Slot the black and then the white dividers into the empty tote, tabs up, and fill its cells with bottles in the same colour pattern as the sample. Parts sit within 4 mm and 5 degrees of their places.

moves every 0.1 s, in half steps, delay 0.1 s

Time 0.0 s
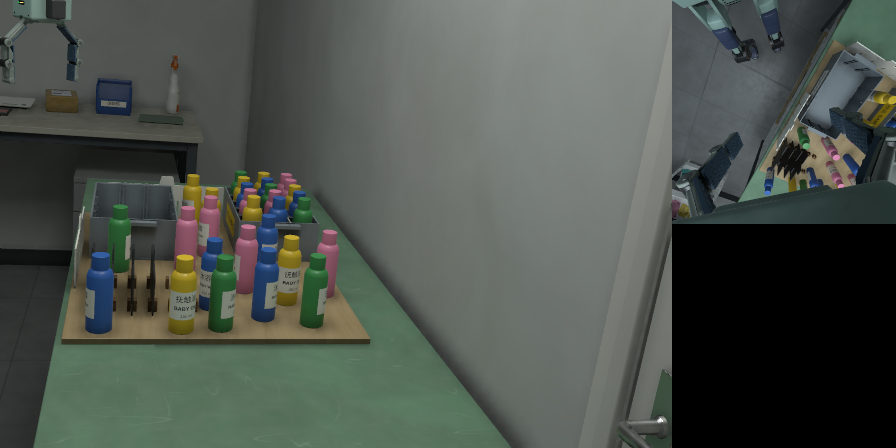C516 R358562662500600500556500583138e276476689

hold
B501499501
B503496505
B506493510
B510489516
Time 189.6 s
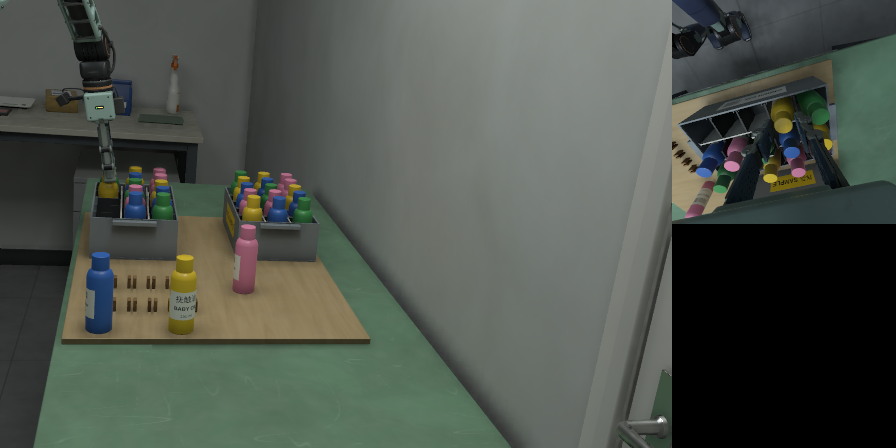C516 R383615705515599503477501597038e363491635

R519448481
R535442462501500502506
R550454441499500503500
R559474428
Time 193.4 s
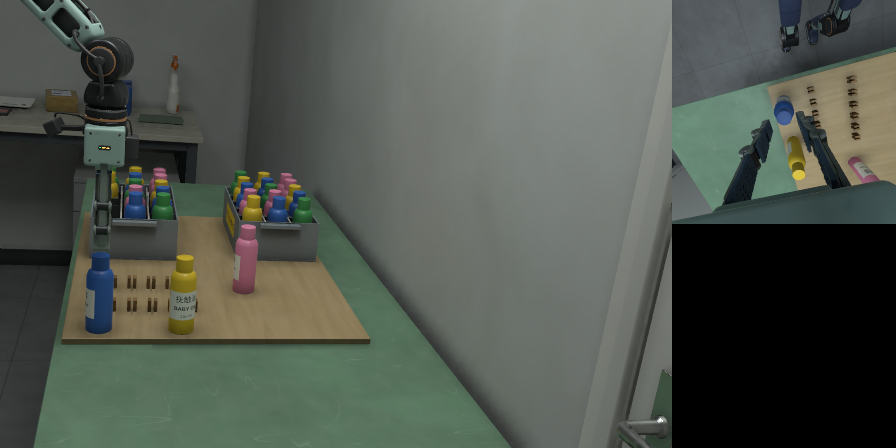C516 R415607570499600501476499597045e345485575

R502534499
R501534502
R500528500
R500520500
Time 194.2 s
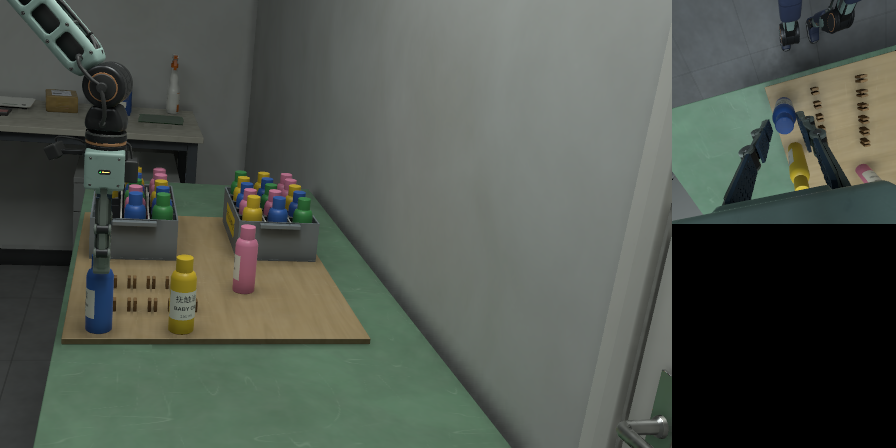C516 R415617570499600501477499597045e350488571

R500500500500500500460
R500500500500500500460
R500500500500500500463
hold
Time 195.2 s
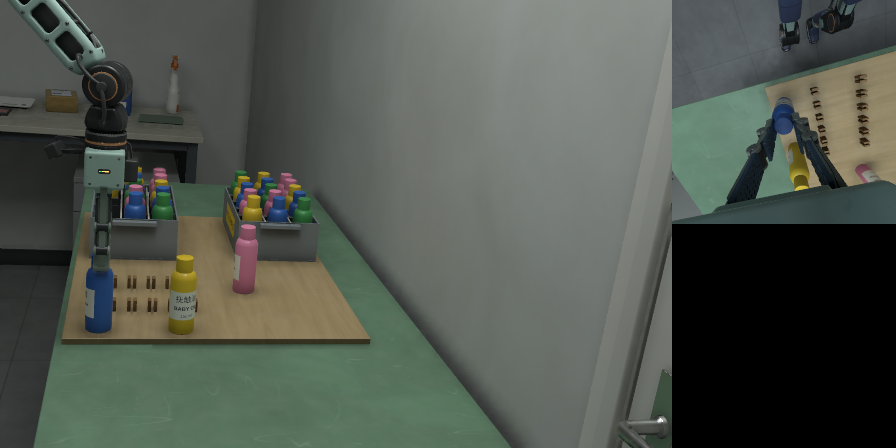C516 R415615570499600501477499597028e349488571

R507418526
R513418548
R519424568
R519438584e493486538
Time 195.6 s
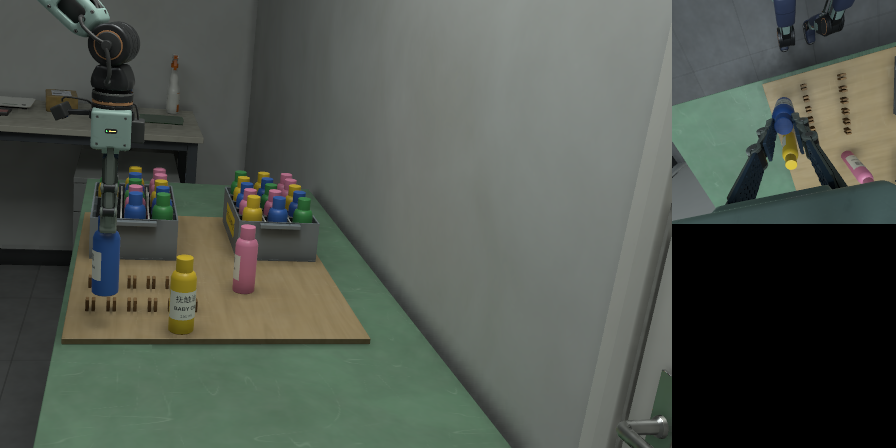C516 R417599576499600501477499597028e343482580

R518450593e498492532
R516458598e503494531
R513466600500500500500e506496529
R508470603e507496526
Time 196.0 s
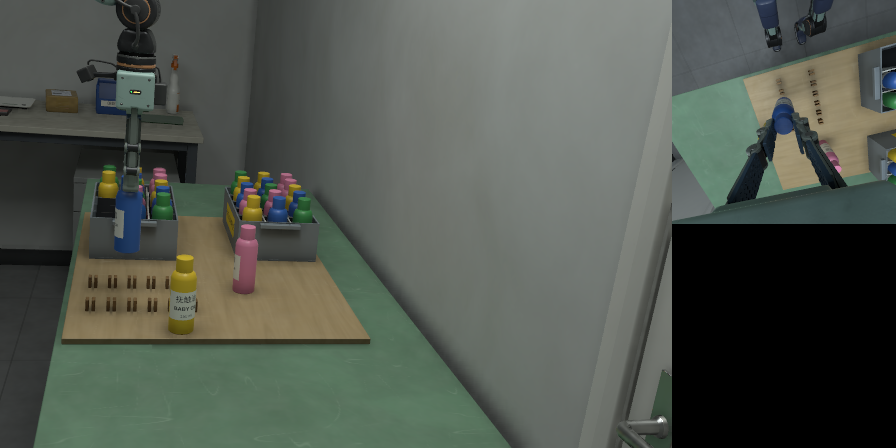C516 R421587596499600501477499597028e342480588

R502474605e509498525
R497480605e510498524
R491482607e512500523
R484484607e511500521
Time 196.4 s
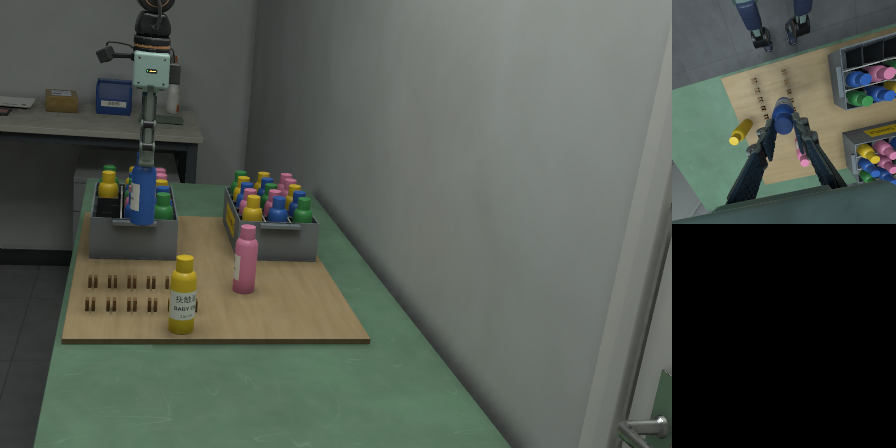C516 R422582619499600500477500597028e345479594

R480486604500500500500e512500523
R473488604e510500524
R467492603e510502524
R461494597e508502524
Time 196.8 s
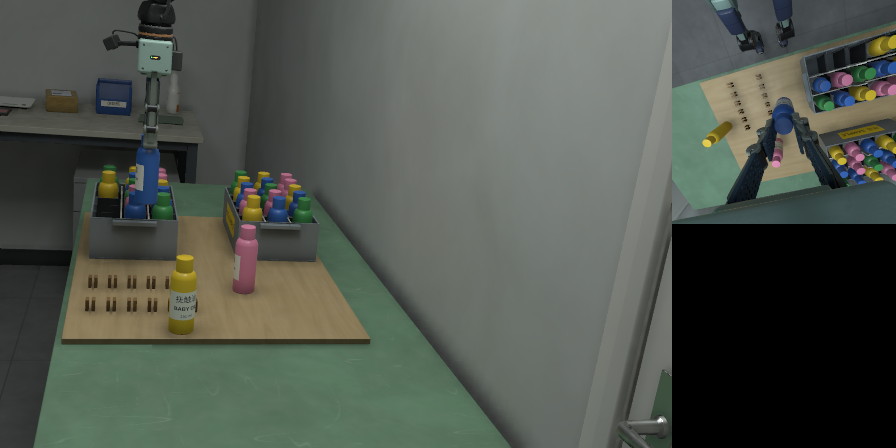C516 R418579642499600499477500597028e348479600

R456494596502500499500e509502525
R449494595
R443496594
R439498592
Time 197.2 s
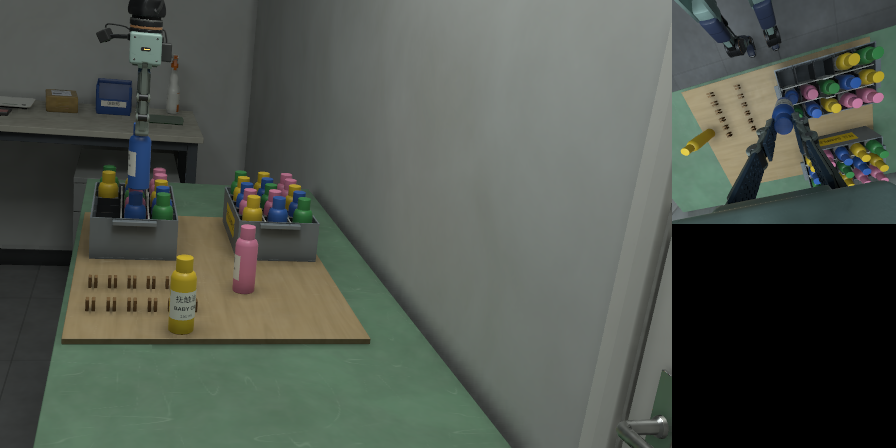C516 R408577664499600499477501597028e349480605

R438502586
R433508582
R436516571500500500500
R450528552
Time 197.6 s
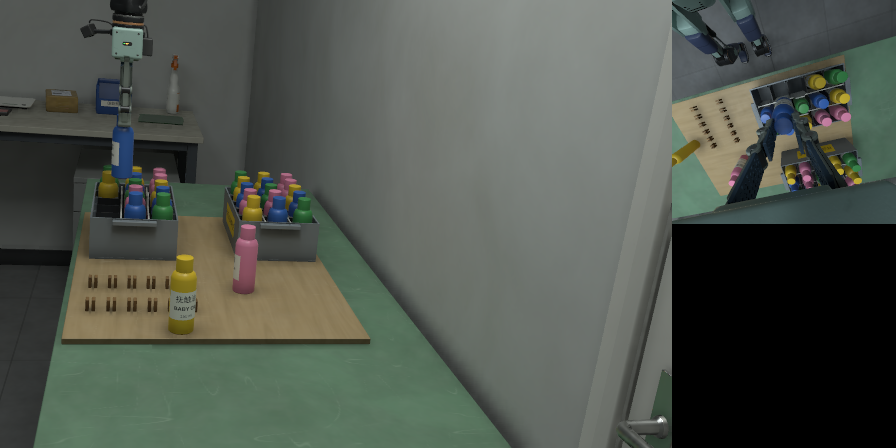C516 R395578683500600499477501597028e351481613

R469536533e526512515
R487532513
R497522502
R500512500
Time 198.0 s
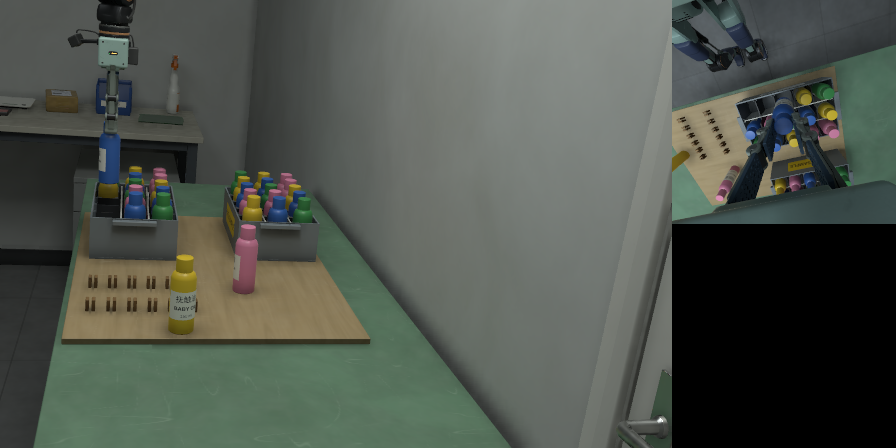C516 R387585692500600499477501597028e356483617

hold
hold
R499500498
hold
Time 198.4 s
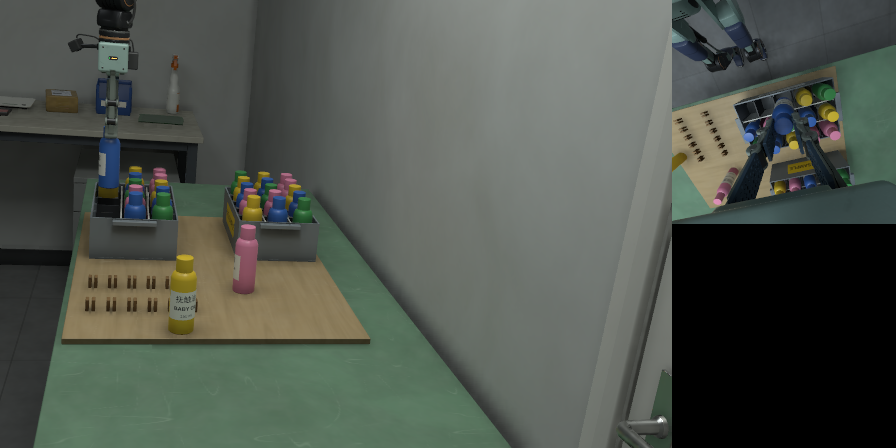C516 R387587692500600499477501597028e356483617

hold
R500514500
R499532498
R499552498
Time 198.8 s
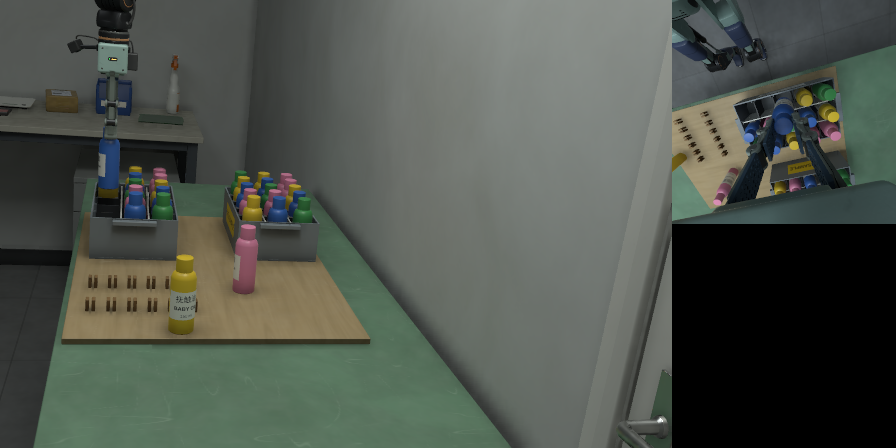C516 R387588691500600499478501597028e357483617

R500566500
R500576500
R500578500
R500562500
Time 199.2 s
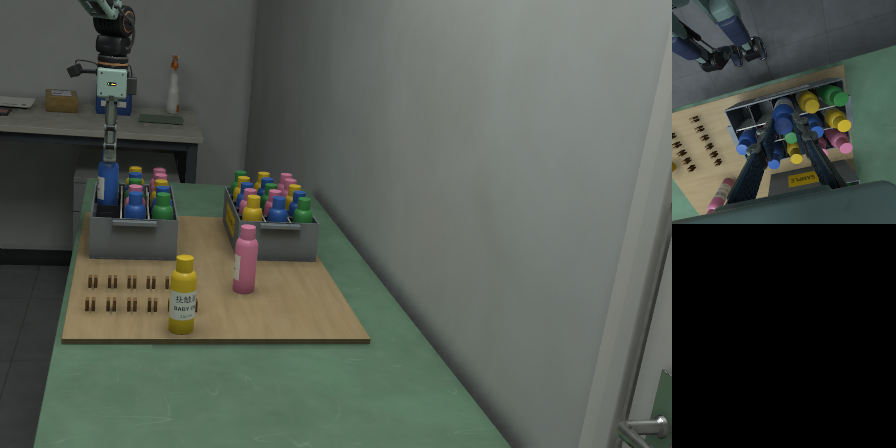C516 R387603691499600499478501597028e363487621

R498548501
R500532500e520514506
R500520500
R500510500
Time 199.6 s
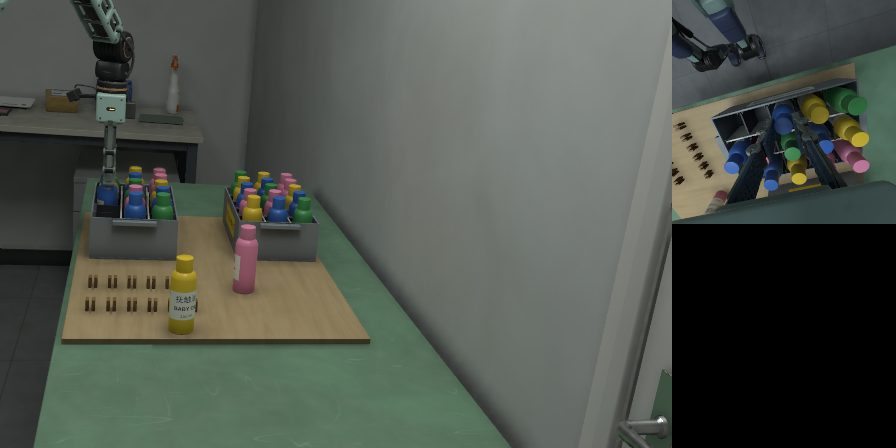C516 R386614691500600499477501597028e368491624

hold
R500500500
hold
hold
R500500500500500500510
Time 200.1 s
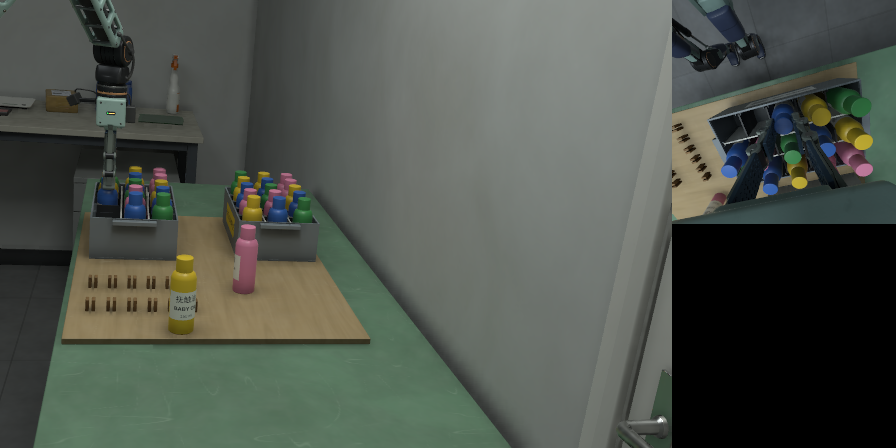C516 R386616691499600499477501597028e369492625

hold
hold
hold
R500498500
hold
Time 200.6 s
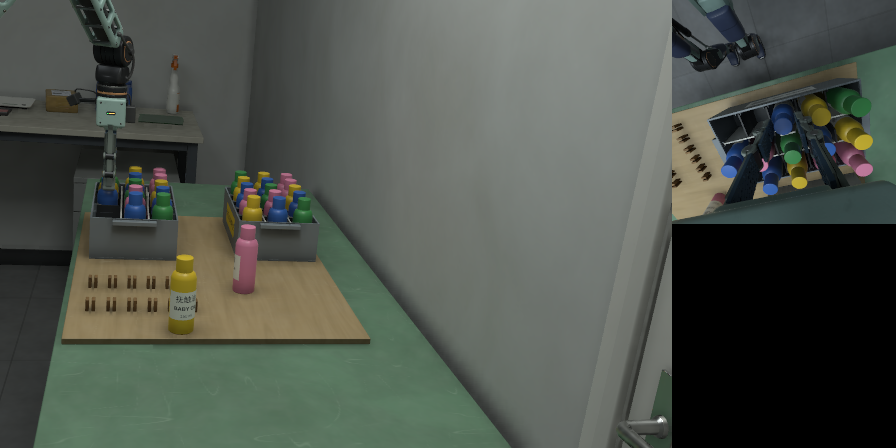C516 R386616691499600499477501597038e369492625

R500488500
R500474500
R509458492
R525446480
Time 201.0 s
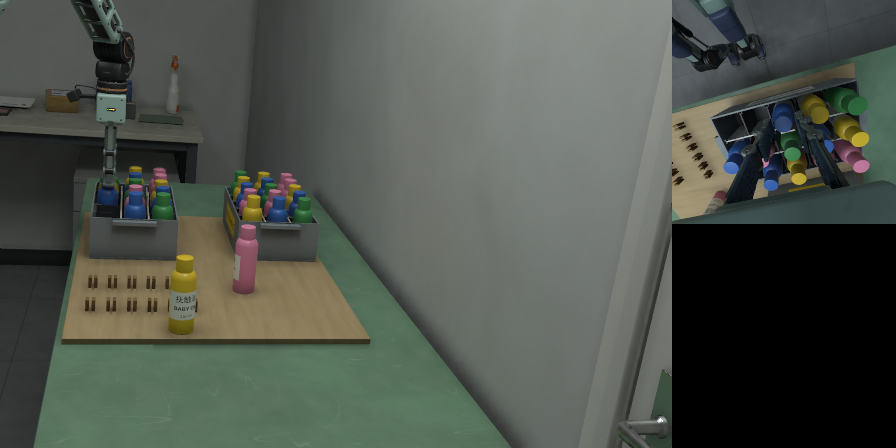C516 R387613691500600499477501597038e368491624

R549446465500500500506
R570458450
R582472442
R585484440e520510460
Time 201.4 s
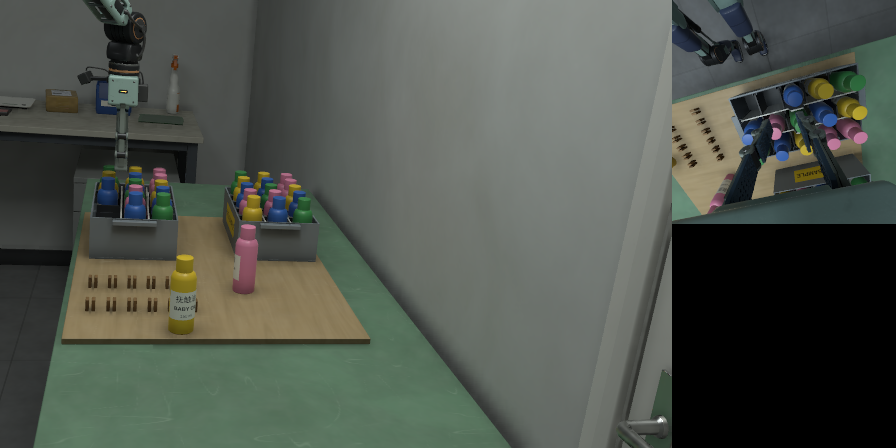C516 R396602684500600499477501597045e364487616

R585492440
R587494439500500500500
R587496439
R586498437
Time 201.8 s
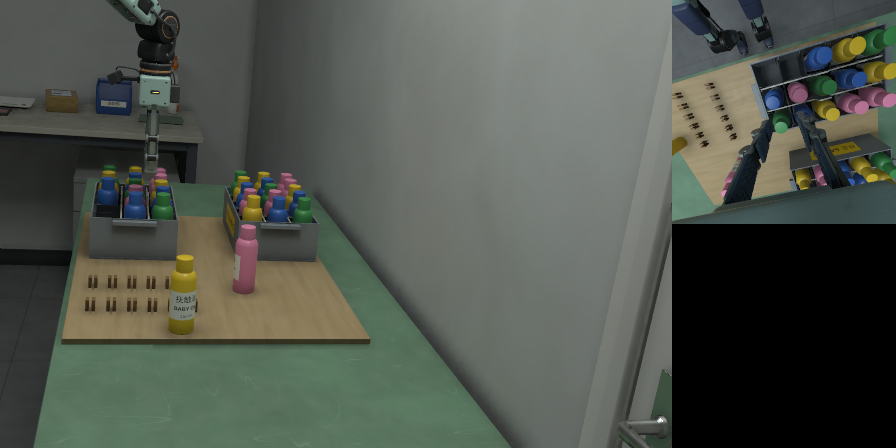C516 R415599671499600500477500597044e369490608

R587500439
R585502440500500500500
R585502440e537532472
R587502439e538536474
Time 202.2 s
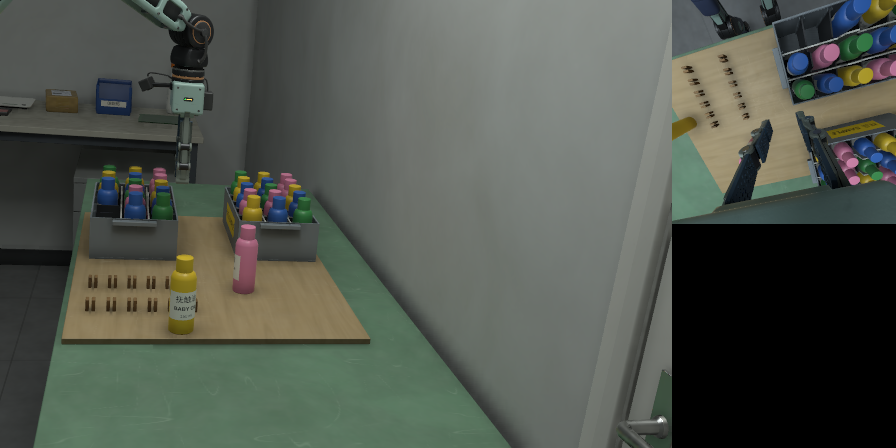C516 R434599657498600500477500597044e375495602

R587504439e538538478
R585506440
R585508440
R583510441
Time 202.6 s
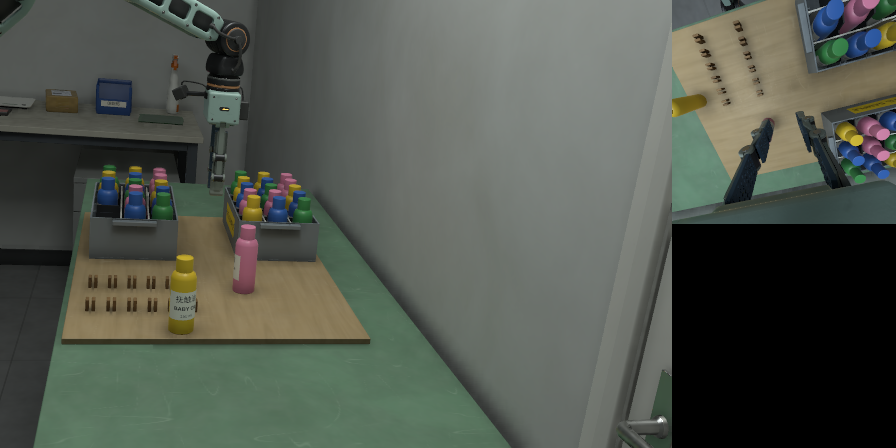C516 R453600643498600500477499597044e384504597

R573516450
R554522462
R531524478
R514522492
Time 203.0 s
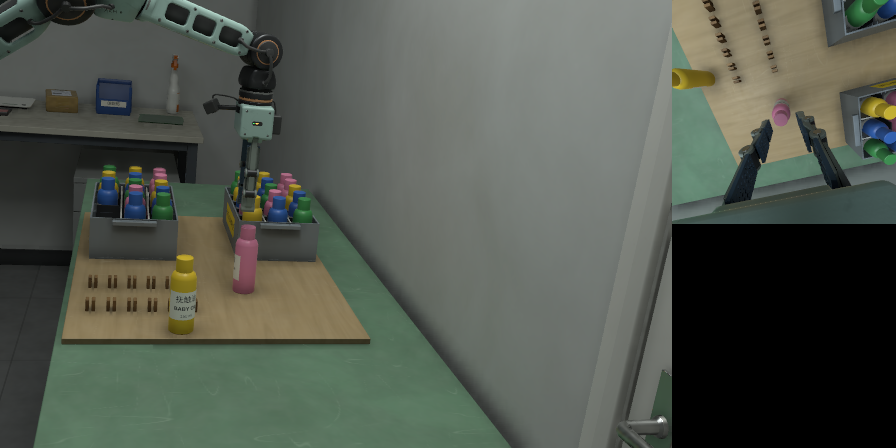C516 R468603632498600500477499597044e392514595

R504516500
R498510501502500499500
R498504501
hold
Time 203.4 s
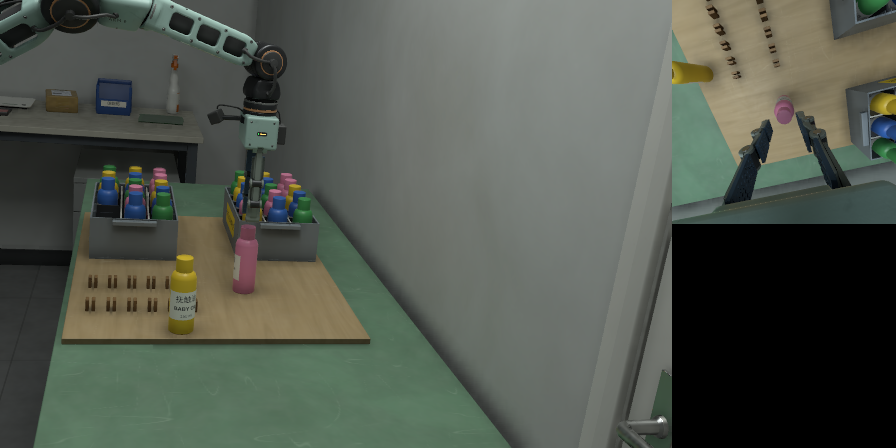C516 R470607631499600501477499597044e393516595

hold
hold
hold
R500514500
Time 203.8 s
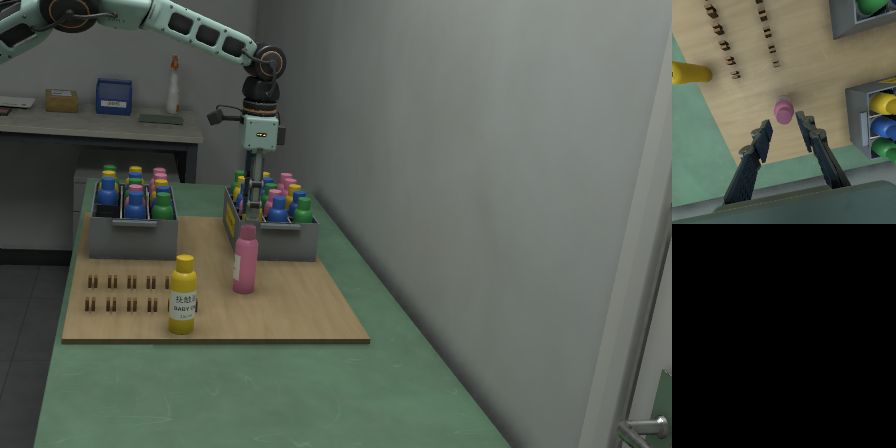C516 R470607631499600501477499597044e393516595

R500526500
R501534502498500501500
R501534502
R500528500e506512494
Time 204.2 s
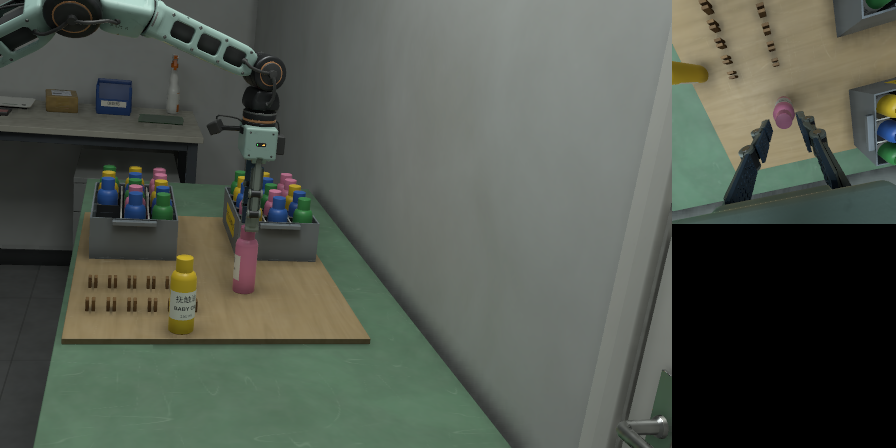C516 R470612631498600500477499597044e395517595

R499518498e502508492
R500510500e501506494
Re501502497
R500502500
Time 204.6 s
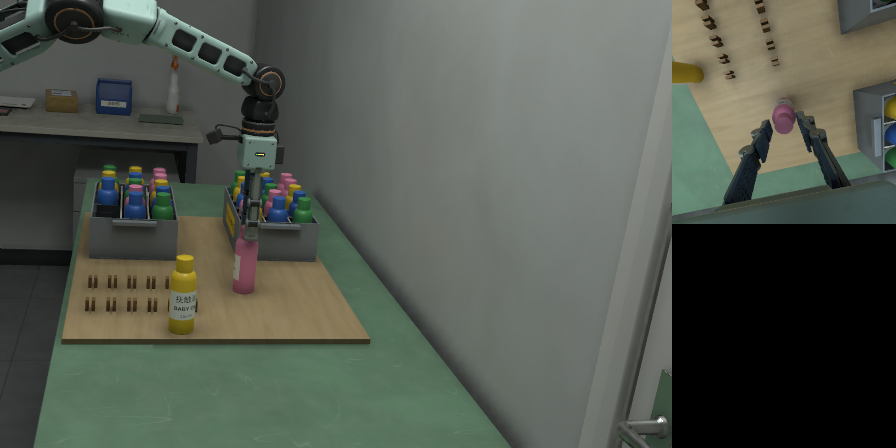C516 R470617631498600500477500597044e396520594

hold
R500500500500500500460
R500500500500500500460
R500500500500500500460
